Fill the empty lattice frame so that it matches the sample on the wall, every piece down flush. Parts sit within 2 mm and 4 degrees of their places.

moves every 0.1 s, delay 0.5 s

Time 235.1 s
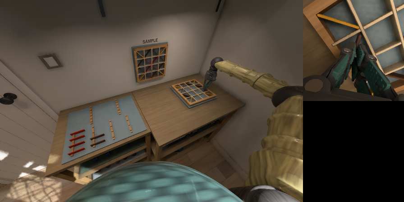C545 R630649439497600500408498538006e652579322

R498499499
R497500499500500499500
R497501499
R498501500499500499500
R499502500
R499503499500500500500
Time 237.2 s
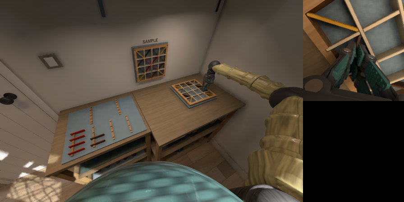C545 R629656439498600499407499537006e651581323

R499496500
R499488500
R496480498
R490476494500501500500
R480478488500502500500
R467484482500504500500
R458489477500505500507
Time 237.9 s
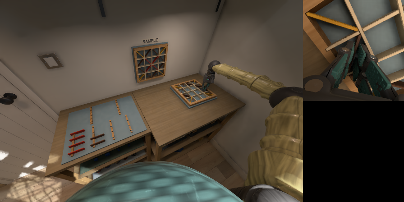C545 R629655439498600499407499537010e651581323

R453493474499505500500e505498494
R452496474499504500500e504501495
R452498474499504501500
R453499474500505501500
R453501474500505500500
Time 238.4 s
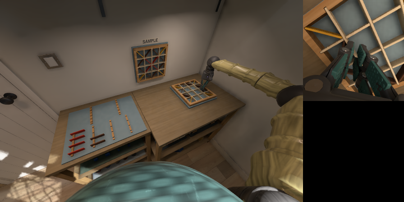C545 R618645433499600500409499541011e653577320

R452500474499505500500
R452500474499505501500
R452499474499505501500e493502508
R452499474499505501500
R452500474500505500500
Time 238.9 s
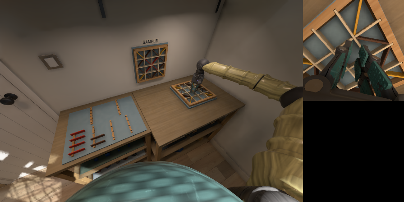C545 R593645420499600500413499549017e655577318

R453500474500505500500
R452500473499504500500e487501514
R452500474499504501500
R452501474499505501500
R453500474500505500500
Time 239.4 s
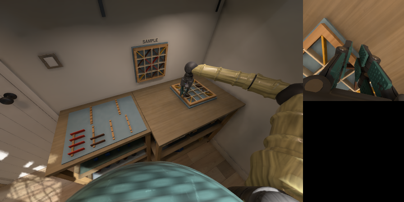C545 R567644406499600500418499557017e652575321

R453499474500505500500
R453499475500505500500e476500520
R453500475499504501500e473501521
R453500474499504501500e472501521
R453499474500505500500e471498521
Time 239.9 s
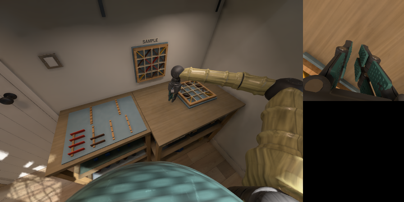C545 R541644392499600500423500564017e644574329

R453500474500505500500e466501522
R453500475500505501500
R453500475500505501500
R453500474500504500500
R453499474500504500500e459499519
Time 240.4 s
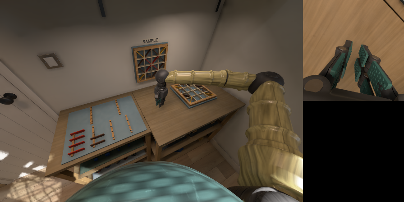C545 R515644378500600499429500571017e631573341

R453499474499505500500e456502518
R454500474499505501500e456502516
R453500474500504501500e453501515
R453500474500504500500e451499513
R453500474500505500500e450499511
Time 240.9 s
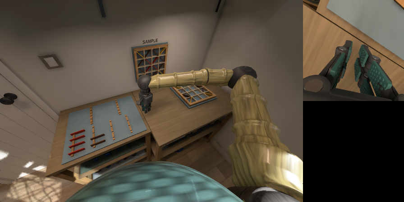C545 R490644364500600500436500577017e611572353

R454501474500505500500e450501509
R453498475500505501500e450500507
R453500473500505501500e451503505
R453500474500505501500e448501502
R454501474500504500500e447501500
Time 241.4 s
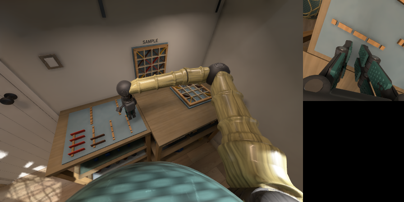C545 R467644352500600499442500582017e585572362

R454502474500504500500e448502498
R453504474500505501500e449505496
R456508475500505501500
R461513478500504501500
R471516484
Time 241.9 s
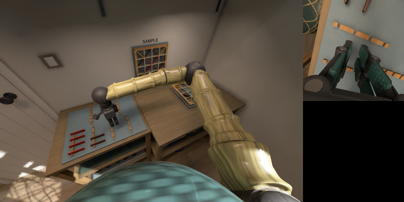C545 R438643336500600499451501587017e557572365

R486516492500501500500
R497513499
R500507500
R500502500500500501500
hold
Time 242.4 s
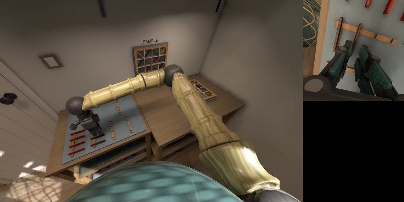C545 R417647324500600499458501591017e529575363

hold
hold
hold
R501500499
R502500499
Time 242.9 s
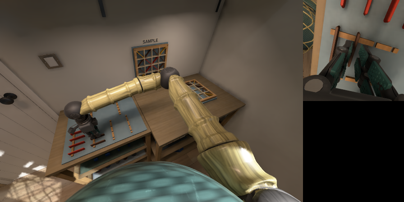C545 R413653322500600499459501591017e525578362

hold
hold
hold
R499505500
R499510501
R499512500
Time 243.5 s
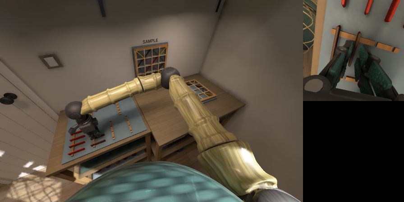C545 R413653322500600499459501591017e525578362

R500510500
R500507500
hold
R500501500
R500500500500500501483
hold
